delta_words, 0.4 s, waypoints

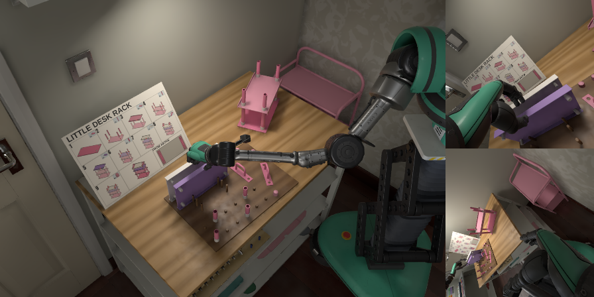R 773 898 1157, -86 13 -50, -26 72 64, 96, tips 15 -12 123, 21 106 124, 4 106 125, -13 107 122, -28 104 102. L -81 986 836, -14 98 14, 66 19 -73, 27, tips 15 -26 124, 24 -68 126, 6 -68 125, -10 -40 66, -22 -39 60. Base. Camera 1152, -1 74 68, 100 1 0

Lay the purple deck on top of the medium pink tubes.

R right 0t500500500 L right 1 down 24 near 1 tipaway 1 ccw 1 close 9t500495499i500503500m500502500r500500500l500500500 B500500500
